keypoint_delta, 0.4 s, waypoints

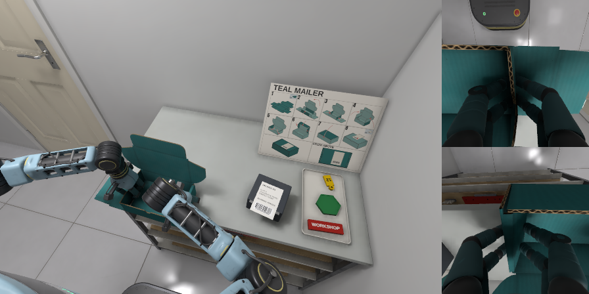R -129 709 327, 13 94 32, -96 4 28, 17, tips 18 -15 129, 19 18 130, -19 13 129, -19 -16 129. L -332 731 386, 0 100 0, -96 0 28, 0, tips 18 6 130, 19 -9 130, -19 -7 130, -19 7 130. Base. Camera 1548, -1 78 63, 100 1 0

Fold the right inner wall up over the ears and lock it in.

R520500495454503513487496503t500509497i500478490m500480490r500518493 L500506500500499499500499499t500493497i499510496m499512495r499487494 B500500500
